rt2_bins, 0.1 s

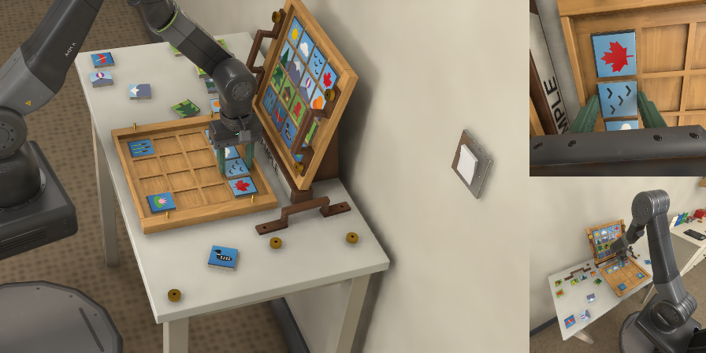R 536 -155 852, 3 -5 -100, -98 20 -4, 53. Base. Camera -175 -1270 2019, 43 60 -67, 85 -52 8

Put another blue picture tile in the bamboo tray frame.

0 128 129 128 128 128 128 155 128 128 128
